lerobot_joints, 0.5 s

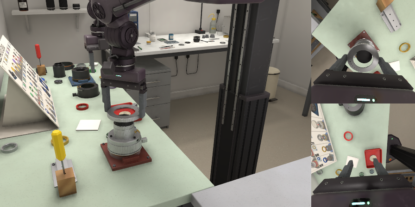R joints 88 49 -115 114 -66 -12 64, 386 -200 181, 1 0 -100, -100 1 -1, 62. L joints 72 32 -100 100 -73 -19 22, 404 104 146, 0 1 -100, 71 -70 0, 96. Torso joints 917. Base. Camera 611 774 471, -38 -84 -40, -91 41 1
{"right_j1.pos": 87.7, "right_j2.pos": 49.2, "right_j3.pos": -114.6, "right_j4.pos": 114.5, "right_j5.pos": -66.2, "right_j6.pos": -12.5, "right_j7.pos": 63.6, "right_grip.pos": 57, "left_j1.pos": 71.8, "left_j2.pos": 32.0, "left_j3.pos": -99.9, "left_j4.pos": 100.3, "left_j5.pos": -73.3, "left_j6.pos": -19.0, "left_j7.pos": 22.1, "left_grip.pos": 87, "t1.pos": 917.4, "forward.pos": 0.0, "left.pos": 0.0, "turn_left.pos": 0.0}

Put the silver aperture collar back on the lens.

{"right_j1.pos": 87.7, "right_j2.pos": 49.2, "right_j3.pos": -114.6, "right_j4.pos": 114.4, "right_j5.pos": -66.2, "right_j6.pos": -12.5, "right_j7.pos": 63.5, "right_grip.pos": 57, "left_j1.pos": 70.6, "left_j2.pos": 30.8, "left_j3.pos": -100.5, "left_j4.pos": 97.9, "left_j5.pos": -71.6, "left_j6.pos": -19.7, "left_j7.pos": 20.7, "left_grip.pos": 73, "t1.pos": 917.5, "forward.pos": 0.1, "left.pos": 0.0, "turn_left.pos": 0.0}
